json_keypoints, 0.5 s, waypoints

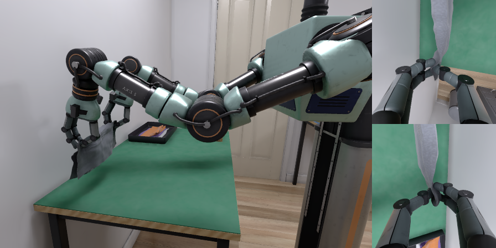R 697 -77 184, 31 13 -94, 95 -9 30, 0, tips 0 -6 142, 12 7 145, -12 8 145. L 714 118 184, 29 -19 -94, -95 9 -31, 0, tips 0 6 143, 12 -5 145, -12 -6 145. Base. Camera 388 658 386, 4 -97 -24, -100 -5 2
{"right": {"points": [659.9, -92.6, 296.7, 687.6, -76.5, 180.6, 706.5, -78.3, 186.6], "thumb": [0.0, -5.9, 142.1], "index": [11.5, 6.5, 144.5], "middle": [-11.5, 8.2, 144.6]}, "left": {"points": [679.9, 140.4, 296.6, 704.7, 119.0, 180.7, 723.7, 117.2, 186.8], "thumb": [0.0, 5.9, 142.7], "index": [11.5, -5.3, 144.8], "middle": [-11.5, -6.1, 144.8]}, "base": [0.0, 0.0, 0.000]}

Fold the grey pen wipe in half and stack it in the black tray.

{"right": {"points": [661.9, -92.1, 311.7, 687.8, -76.4, 195.2, 706.9, -78.1, 200.9], "thumb": [0.0, 11.0, 132.2], "index": [11.5, -7.4, 137.9], "middle": [-11.5, -4.8, 138.1]}, "left": {"points": [679.8, 140.6, 311.5, 704.6, 119.1, 195.7, 723.6, 117.4, 201.8], "thumb": [0.0, -11.4, 133.2], "index": [11.5, 10.6, 136.8], "middle": [-11.5, 8.8, 137.6]}, "base": [-0.1, -0.4, 0.000]}
